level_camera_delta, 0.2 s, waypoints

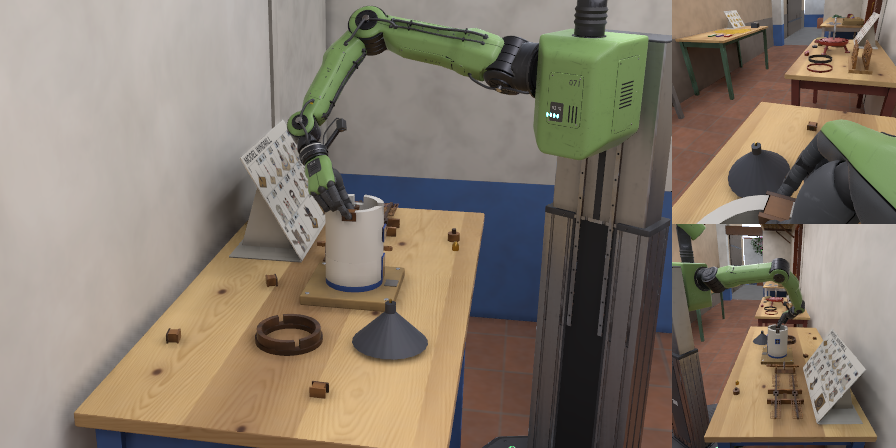R 24 631 1847, 55 83 -10, -20 1 -98, 11, tips 16 29 124, 16 64 125, 7 45 63, -10 43 56. Base. Camera 1643, 0 34 94, 100 0 0

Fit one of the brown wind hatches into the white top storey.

R500501500500500499489t501509498i501492498m500500500r500500500
